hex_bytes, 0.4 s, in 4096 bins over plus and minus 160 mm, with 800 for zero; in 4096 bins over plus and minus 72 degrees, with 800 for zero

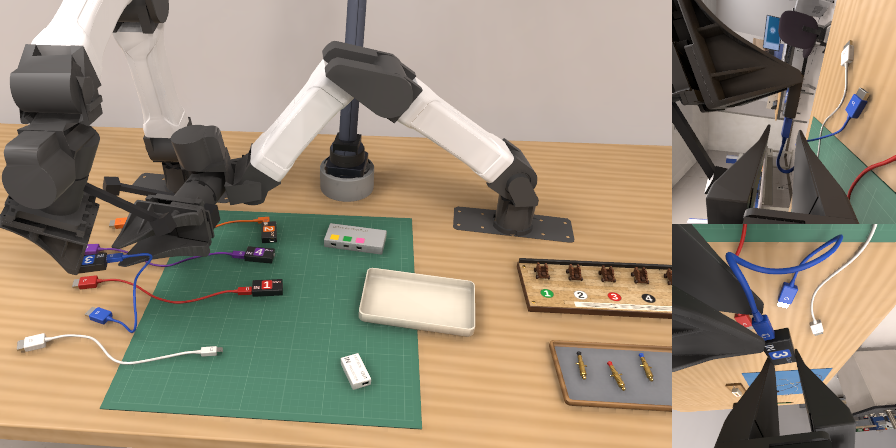R -350 515 607, -45 89 -4, 13 2 -99, 24. L -294 517 630, -27 5 -96, 3 100 4, 30. Camera 610, 0 60 80, 100 0 0

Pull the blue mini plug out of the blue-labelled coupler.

7FB7FE8018027F9803D048237E98407FD80D7FA993
